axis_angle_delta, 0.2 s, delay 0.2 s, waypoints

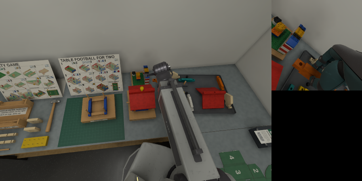R 551 304 192, 3 -24 -97, 92 38 -6, 13, tips 14 33 121, 24 61 123, 6 61 122, -8 28 65, -16 31 56. Base. Head 29 59. Camera 13 205 895, 45 25 -86, 48 -88 0

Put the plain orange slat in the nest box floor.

position: -6.7 7.2 1.5; rotation: 0.67 0.13 -0.73 1.6; gripper: 0.0; thumb: 0.2 1.7 -0.6; index: -0.1 -0.7 -0.2; middle: -0.1 -1.0 -0.4; ring: 0.0 0.0 -0.1; little: 0.1 0.0 0.1
base: 0.0 0.0 0.0
head: -0.2 0.0
